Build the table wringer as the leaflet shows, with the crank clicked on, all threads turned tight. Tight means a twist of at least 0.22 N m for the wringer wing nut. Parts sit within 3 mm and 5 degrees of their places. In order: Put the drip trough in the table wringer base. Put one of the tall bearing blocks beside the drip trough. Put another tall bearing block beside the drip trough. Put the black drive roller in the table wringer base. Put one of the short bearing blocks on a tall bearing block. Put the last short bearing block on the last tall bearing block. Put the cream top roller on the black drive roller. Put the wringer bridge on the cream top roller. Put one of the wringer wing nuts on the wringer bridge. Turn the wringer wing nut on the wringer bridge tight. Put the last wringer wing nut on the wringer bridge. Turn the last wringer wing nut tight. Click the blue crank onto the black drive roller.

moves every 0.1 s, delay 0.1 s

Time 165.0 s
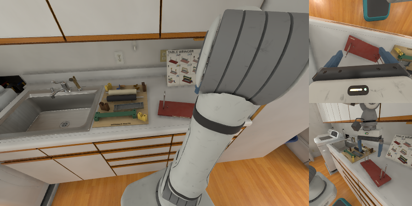C544 R559591369500600501407501462110e521515285

hold
B498500504
B493500513
B485500528
B477499545
R499499499 B470499562
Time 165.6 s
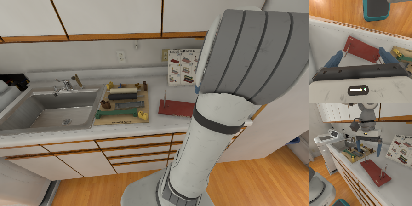C544 R559591369500600501407500462110e521515286

B465498578
R499500500 B460497592
B457497604
R499500500 B455497611
R498500500500499500500 B454495617
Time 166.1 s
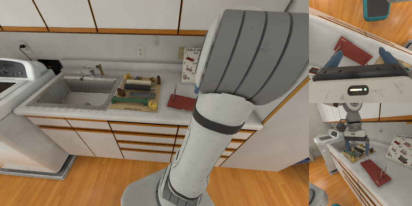C544 R558591369500600501407500462110e521515287

B455495620
B460495616
B463493608
R499500501 B465490588
R507500499 B472491566
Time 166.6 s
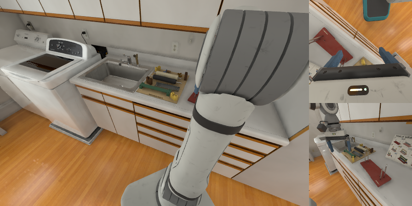C544 R558591369501600501408501461110e522515287

B480494547
R495500503 B486491525
R505501499500501500500 B494489507
R505501499 B504490505
B513490516
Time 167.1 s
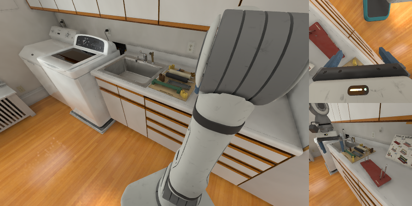C544 R558591369500600501408501462110e520515286

R499500503 B522491535
B529492558
R498500502 B537494582
B543496602
B549498618
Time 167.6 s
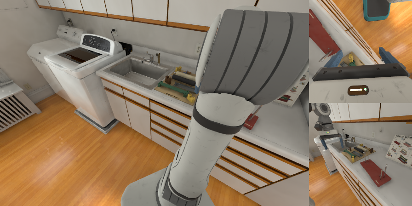C544 R558591369500600501408501462110e522515284

R499501501 B552501630
R498500500500499500500 B555503638
R498500500 B556505641
B556507639
B554509632
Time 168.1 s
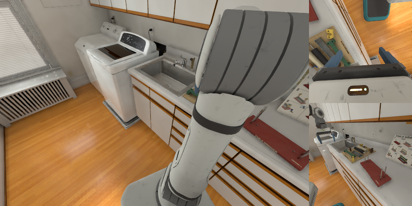C544 R558591369500600501408500461110e522515283

B547507617
B541510603
B537515572
R494500501 B527513548
R505500497500501500500 B517512527
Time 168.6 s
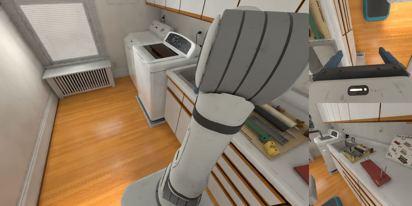C544 R558591369501600501408501461110e524515282

B509517498
R498499500 B504518487
B503518483
B504517477
B506517468
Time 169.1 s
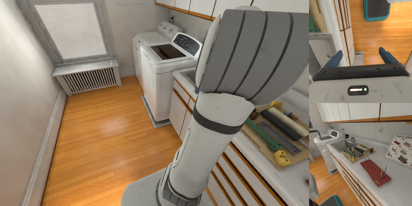C544 R558591369500600501408501462110e521515285

R499500500 B509517458
B511517446
R501500500 B513516432
R501500499 B515516420
B517515408
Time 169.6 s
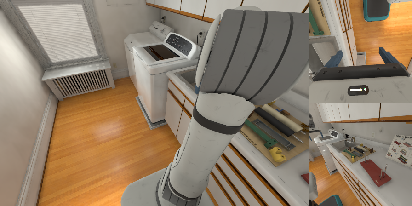C544 R559591369501600501408501462110e521515285

B518514396
R501500500 B519513386
R501500500500501500500 B521512377
R501500500 B522510369
B522510363
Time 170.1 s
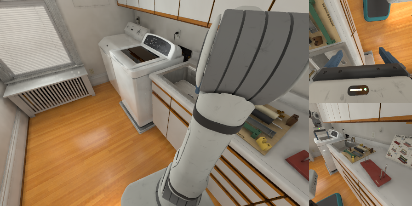C544 R559591369501600501407501463110e521515284

B523508358
B525505355
B525505349
B524504346
R500498496 B525500345
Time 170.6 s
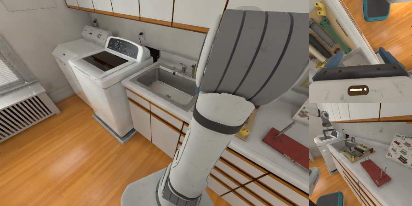C544 R559592368500600500407501463110e521515284

B527497351
R503504506 B523501357
R496497494501500500500 B524499360
B528491375
B527494385
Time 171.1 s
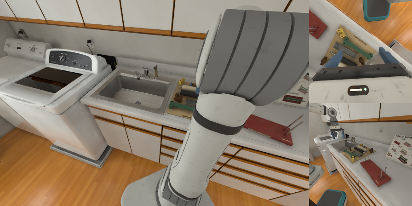C544 R560590369501600502407501463110e521515285

B525498388
B527492394
R503503507 B526491402
B520497413
B520494415
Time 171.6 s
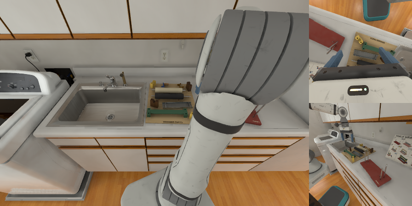C544 R559593368500600500407500463110e520516282

B520489429
R505506510 B517492439
B513494444
R496495493 B513490455
B511489463
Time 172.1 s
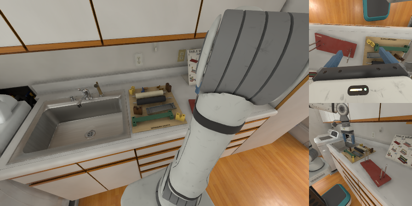C544 R559590369500600502407501463110e522515286

R501502503 B508491467
B506490473
R499500499500499500500 B504489481
R501502503 B502489487
hold
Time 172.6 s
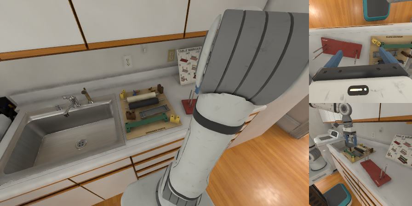C544 R559592369500600501407500462110e521515284

hold
hold
hold
hold
hold
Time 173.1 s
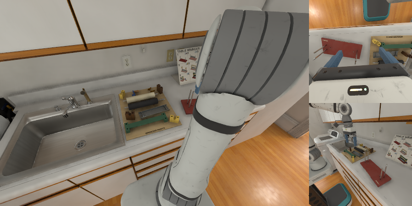C544 R559591369500600501408500462110e521515285

hold
hold
R492506502498494499461 B500500500
R483513506497487498500
R471522511495478497500
R464528513494472496500
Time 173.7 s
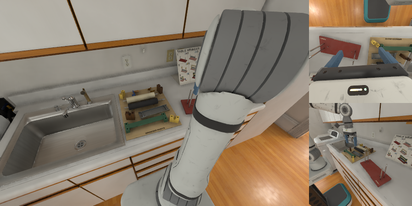C544 R555594370501600499411501454103e521515286

R459532514493469495500
R458533516493468494500
R457533516494468493500
R457533517496468493500
R457532517497468493500
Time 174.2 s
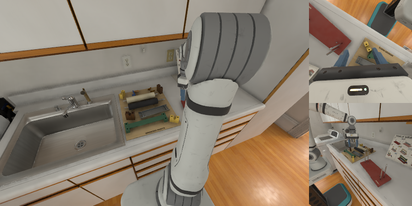C544 R535610377515598491447500415071e518517297

R456532517497469492500
R456532518498469492500
R456533519499469492500
R456532520501469492500
R457529520502470492500
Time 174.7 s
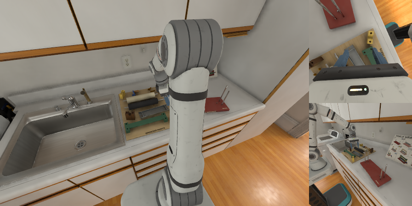C544 R513626386532595500500500400071e509521309

R464523517502475494500
R473516513501481496500
R486509508501489498500
R495503503
hold
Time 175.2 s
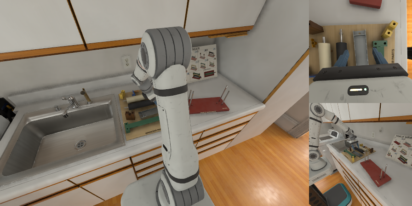C544 R496637394539591516538499408071e499526317

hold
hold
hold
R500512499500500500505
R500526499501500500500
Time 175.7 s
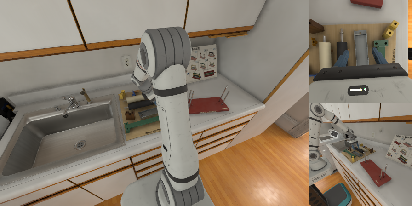C544 R496637394539591516538500408071e499526317

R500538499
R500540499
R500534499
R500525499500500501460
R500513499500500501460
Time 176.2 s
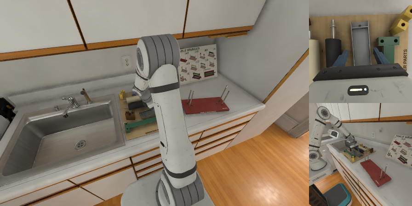C544 R496655393539591517538501408076e496532325

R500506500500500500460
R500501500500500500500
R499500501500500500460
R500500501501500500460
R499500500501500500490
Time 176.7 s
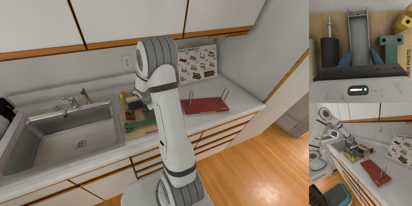C544 R496658393539591516538501407056e495533328

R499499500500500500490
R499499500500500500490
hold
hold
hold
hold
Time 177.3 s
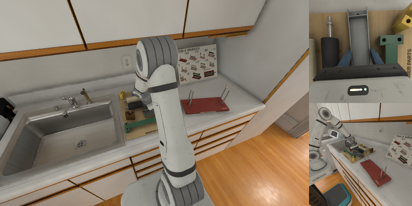C544 R496658393538591517538501408055e495533328

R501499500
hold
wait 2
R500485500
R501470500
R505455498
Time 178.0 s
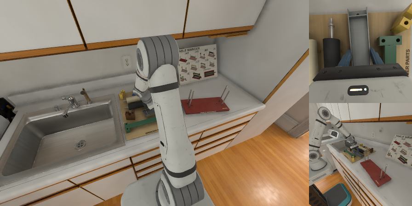C544 R497654393538591517538501408055e496532326

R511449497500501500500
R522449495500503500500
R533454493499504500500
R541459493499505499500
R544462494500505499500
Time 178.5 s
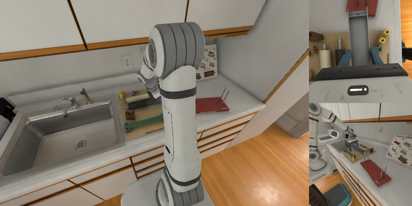C544 R507630391538591515534501406055e504523312

R546464496500505499500
R548466498500504499500
R550470501500504499500
R551473503500504500500
R553476506500505500500
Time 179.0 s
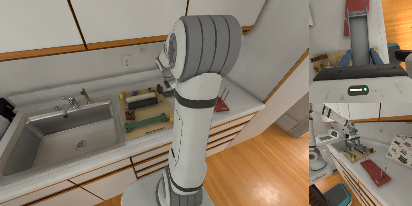C544 R531613390540591512527501404055e513518301

R554480508500504499500
R555485511500504499500
R555487514500504499500
R555491517500504499500
R555495519500503499500
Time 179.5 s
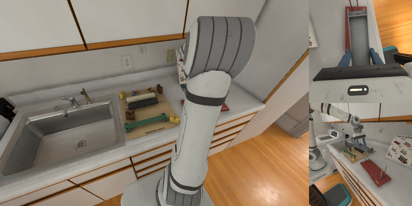C544 R559604396541591509520501402055e520519303

R554499521500503499500
R552502522500503500500
R546509520
R537516518500502499500
R524529512
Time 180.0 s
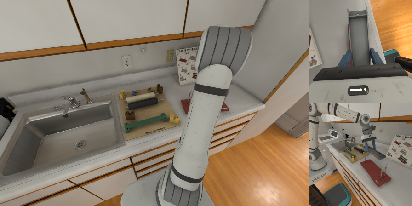C544 R585606406541591506515500401055e530525316

R513541508501502499500
R505551504
R501555503500501500500
R499558503
R500556502500501501500
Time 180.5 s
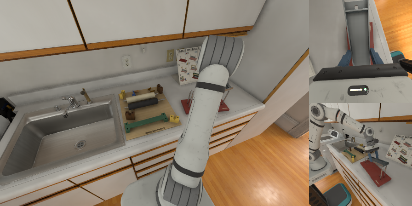C544 R590629409543590506513500401056e536533327

R500545501
R500532500500501501500
R501517500
hold
hold
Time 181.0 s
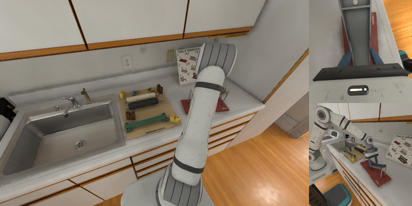C544 R590643411542590506511501401056e539539335

hold
R501504500499500502500
R496498499499500504500
R493495499499500507500
R491493498499500510500
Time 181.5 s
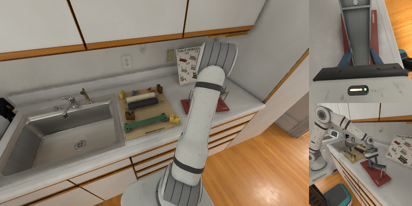C544 R588643409539592505512500401055e538538334

R491497498498500513500
R492501499498500515500
R492505499498501516500
R493507499498501516500
R495510500499500516500
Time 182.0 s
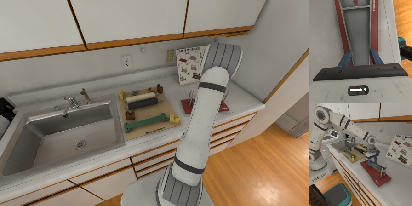C544 R584643409516599501511500401055e542539334

R496512500499500516500
R497513499499500515500
R498511500499500513500
R498507500499500508500
hold
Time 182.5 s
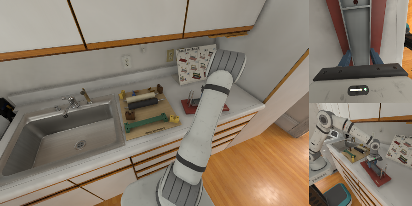C544 R582649409490600499511500401055e549545337

hold
hold
R501503500500499500500
R501507499
R501509499
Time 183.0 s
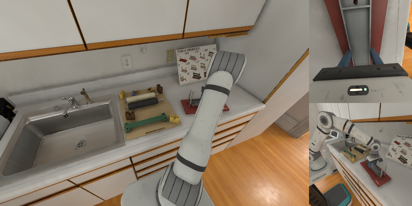C544 R582651409489599499512500401055e550546338

R500508499
R500508500
R500507500
R500504500
hold
